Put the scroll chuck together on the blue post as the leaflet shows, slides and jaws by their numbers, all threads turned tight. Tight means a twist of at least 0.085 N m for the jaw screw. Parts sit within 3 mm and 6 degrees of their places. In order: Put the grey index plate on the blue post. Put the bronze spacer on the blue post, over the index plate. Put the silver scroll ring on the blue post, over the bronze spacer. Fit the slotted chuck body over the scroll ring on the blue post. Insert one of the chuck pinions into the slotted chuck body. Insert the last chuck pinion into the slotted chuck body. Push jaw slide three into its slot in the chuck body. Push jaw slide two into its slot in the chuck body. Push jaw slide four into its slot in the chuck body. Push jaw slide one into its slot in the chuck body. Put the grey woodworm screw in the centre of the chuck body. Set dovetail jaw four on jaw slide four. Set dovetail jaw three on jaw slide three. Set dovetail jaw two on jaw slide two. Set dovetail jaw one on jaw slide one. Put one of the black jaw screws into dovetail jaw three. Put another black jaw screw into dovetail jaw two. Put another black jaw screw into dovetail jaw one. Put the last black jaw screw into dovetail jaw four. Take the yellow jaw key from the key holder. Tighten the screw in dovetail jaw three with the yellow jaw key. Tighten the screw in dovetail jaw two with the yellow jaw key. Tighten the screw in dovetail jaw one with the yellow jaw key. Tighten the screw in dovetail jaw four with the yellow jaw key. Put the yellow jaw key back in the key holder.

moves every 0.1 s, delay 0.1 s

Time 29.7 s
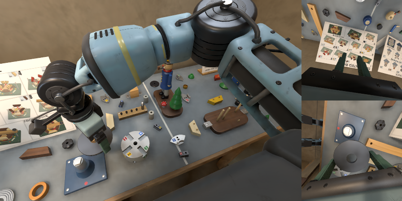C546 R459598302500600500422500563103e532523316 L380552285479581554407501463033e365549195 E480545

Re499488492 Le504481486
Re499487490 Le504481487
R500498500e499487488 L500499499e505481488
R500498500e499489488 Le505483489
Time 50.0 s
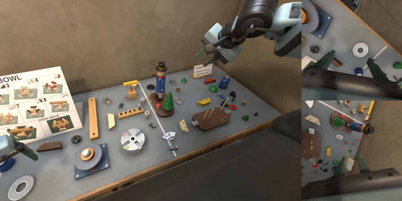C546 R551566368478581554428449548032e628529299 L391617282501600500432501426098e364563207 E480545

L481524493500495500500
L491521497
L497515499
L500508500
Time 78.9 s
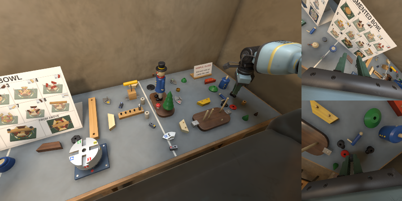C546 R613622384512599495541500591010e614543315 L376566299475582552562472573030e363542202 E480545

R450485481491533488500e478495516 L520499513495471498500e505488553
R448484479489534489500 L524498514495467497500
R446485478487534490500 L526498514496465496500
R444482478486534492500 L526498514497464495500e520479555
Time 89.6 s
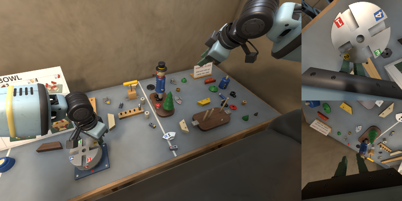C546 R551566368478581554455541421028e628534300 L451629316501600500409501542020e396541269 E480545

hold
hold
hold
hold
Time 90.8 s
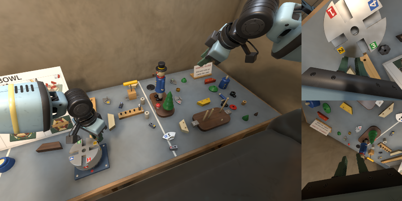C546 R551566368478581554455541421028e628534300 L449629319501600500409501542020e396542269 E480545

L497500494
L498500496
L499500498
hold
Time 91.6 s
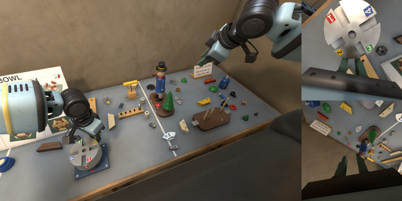C546 R551566368478581554455541421028e628534300 L448624319501600500409501542020e395538269 E480545

L491460501500496500500e492478490
L477470500500490500500
L463489498500485500509
L456499498500482500500
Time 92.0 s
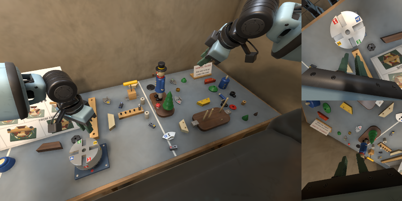C546 R551566368478581554455541420028e628534300 L439613319501600500404501529024e389532263 E480545

L455499499500482500500
L456500499499482500500e482499481
L456500498499482500500e484499482
L456500499500482500500e485501481
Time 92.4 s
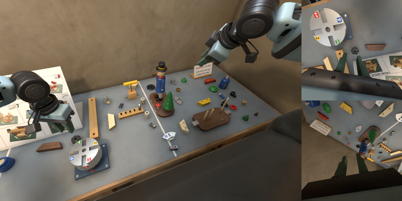C546 R551566367478581554455541420028e628534299 L419612318501600500400501502029e381532253 E480545

L456499499500483500500e487501481
L456500498500483500500e488502484
L456501498500482500500e489503485
L455500499500482500500
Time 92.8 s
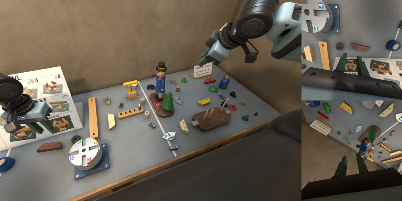C546 R551566368478581554455541420028e628534300 L400612317501600500403501476029e376533246 E480545

L455498500500482500500
L456501498499482500500
L456500499500482501500
L456500499500483501500e497502494
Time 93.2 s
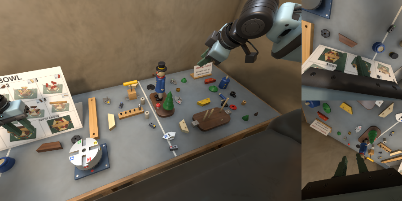C546 R551566368478581554455541421028e628534300 L380612317501600500413501450029e373535242 E480545

L457500499500483500500e498502497
L462501499500485500500e499504499
L469504499500488501500e500506501
L481507500500493501500e501505502
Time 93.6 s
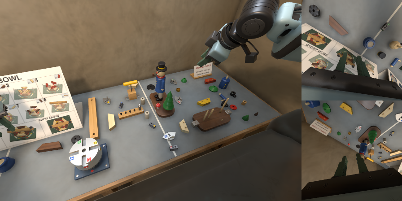C546 R551566368478581554455541421028e628534300 L362613317501600500427501431029e372537241 E480545

L492510500500497500500
L498508500500499500500
hold
L500500500
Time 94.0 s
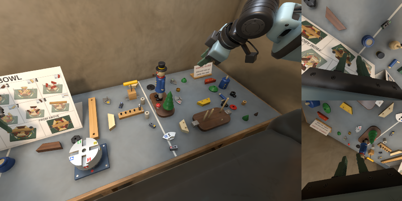C546 R551566368478581554455541421028e628534300 L361616316501600500428501430029e373539242 E480545

hold
B500500501
B500503509
B501509525
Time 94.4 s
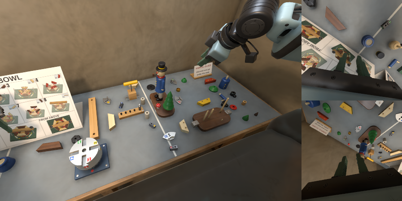C546 R551566368478581554455541420028e628534299 L361616316501600500428501430029e372539242 E480545

B501515542
R496499499500500499500 B501519555
B501522563
B501523566
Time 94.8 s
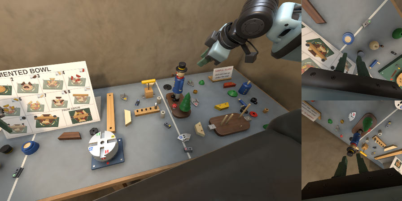C546 R551566368479581554456541420028e628534300 L361616316501600500428501430029e373539242 E480545

B501522563
B501519555
B501515542
B501509526
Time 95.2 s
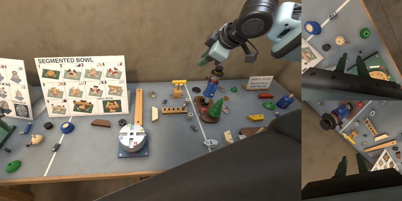C546 R551566368479581554456541421028e629534300 L362616316501600500428501430029e373539242 E480545

hold
hold
hold
hold
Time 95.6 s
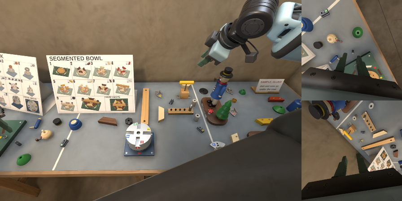C546 R551566368479581554455541421028e628534300 L361616316501600500428501430029e372539242 E480545

hold
hold
hold
hold
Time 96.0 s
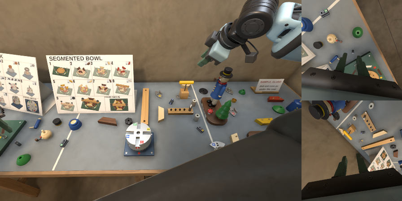C546 R551566368479581554456541420028e628534300 L361616316501600500428501430029e372539242 E480545

R500499500 L500498500
R500498500e500504501 Le497501498
R500499500e500508503 L500500500e494503498
R500502500e500510504 L501503499e493506498
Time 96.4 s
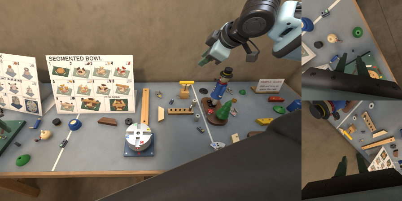C546 R552565366479582554456541420028e629534299 L362614314501600500428501430029e372538240 E480545

R500500500e500507502 L501500500e495504498
R500498499 L500497501e499500499
hold
hold
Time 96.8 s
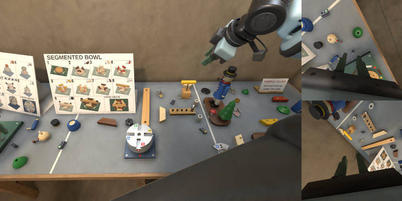C546 R552562364479581554456541421028e630534297 L363612313501600500428501430029e372537237 E480545

hold
L500501500
E508500
E532502
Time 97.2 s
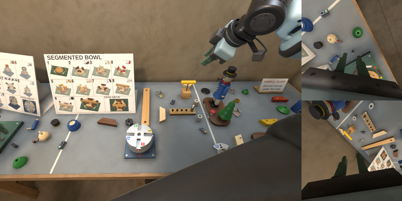C546 R553563364479581554455541421028e630534296 L363613314501600500428501431029e372537238 E480545

E565504
E597506
E614507
E613507
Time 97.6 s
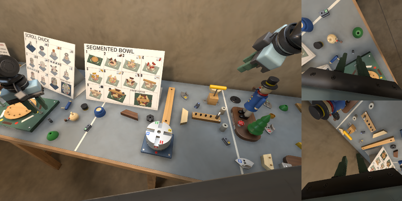C547 R596562339499581558431541441028e645533250 L400612356501600500409501459029e383537282 E500547

E593506
E558504
hold
hold
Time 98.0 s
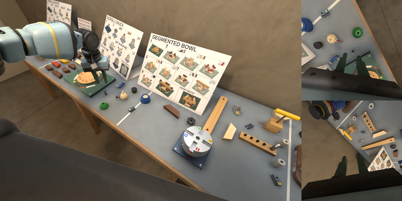C548 R626562305517581556416541465028e645533205 L445612383501600499401501490029e405536318 E518548

hold
hold
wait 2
L496508507
L492516515
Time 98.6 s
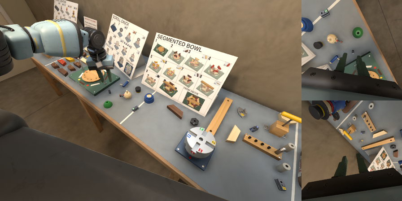C549 R626562304517581556415541466028e644533203 L446613384501600499400501491029e407537319 E519548

L491520517
L493520515
L496517509
L498512504
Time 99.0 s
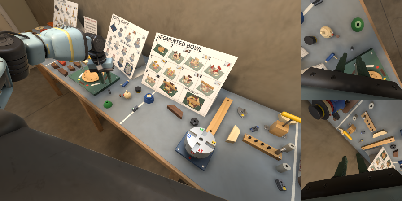C549 R626562304517581555415541466028e644533203 L443621390501600499400501491029e412544322 E519548

L499506501
hold
hold
hold
hold
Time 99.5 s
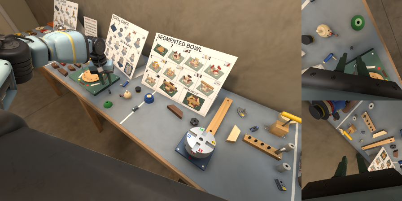C549 R626562304517581556415541466028e644533203 L443623390501600499400501491029e412544322 E519548

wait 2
L502511496
L503521493
L502526494500500501500
L501522498e505507502
L501518499
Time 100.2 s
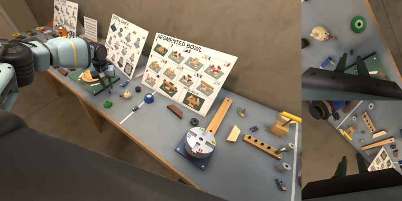C549 R626562304517581556415541466028e644533203 L444632388500600499400500491029e413548322 E519548

L500511500
L500505500
L500502500
hold
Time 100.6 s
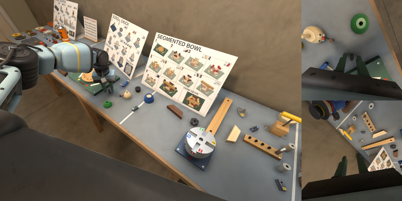C549 R626561304517581556415541466028e644533203 L444636387500600499400500491029e414550322 E519548

hold
L500500500500500500470
hold
hold
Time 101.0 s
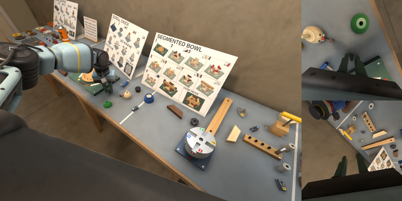C549 R626562304517581556415541466028e644533203 L444636388500600499400500491011e414550322 E519548

hold
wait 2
L500486500
L502472499501500500500
L511462494504503500500
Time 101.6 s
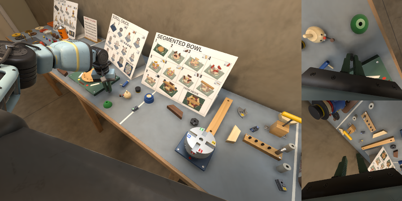C549 R626561303517581556415541466028e644533203 L444629388500600500400500491011e412546321 E519548

L523462488508507500500
L535468483514511500500e483471491
L545477479517513499500e488475492
L550481477519515498500e493481494
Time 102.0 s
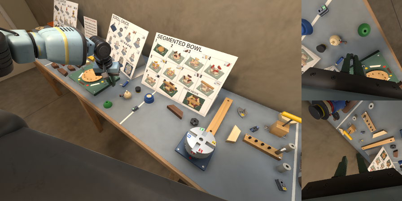C549 R626562304517581556415541466028e644533203 L458615381501598519400500506011e405535318 E519548

L551480476520515497500
L553479476520516496500
L553480476519516495500
L554479476519516494500e508495503
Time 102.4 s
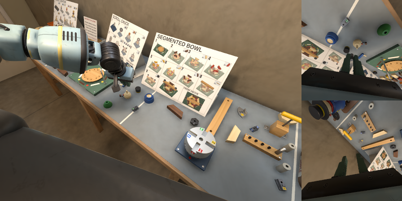C549 R626562304517581556415541466028e644533203 L481607371514588546404500529011e405530317 E519548

R499500501500501500500 L553478476519516493500e511497504
R492500505497507501500 L554478475519516491500e513501506
R481500511494516503500 L554478475518515490500e514506507
R469501518491525505500 L554479475517516489500e517511509
